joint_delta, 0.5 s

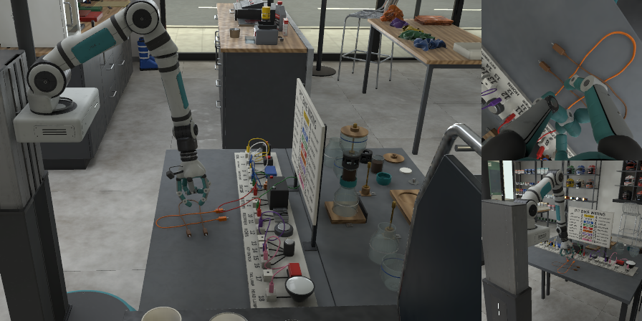R joints -4 52 116 -73 19 -9, 514 -46 88, 12 -30 -95, 12 95 -29, 39, tips 0 28 99, 19 -6 147, 16 21 108, -16 21 108, -19 -6 147. Torso joints 861. Base. Camera 561 -1636 1022, 6 90 -44, 100 -6 2

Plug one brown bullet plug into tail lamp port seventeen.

R467563507351605503499t500500500i500500500m500500500r500500501l500500500 B500500500
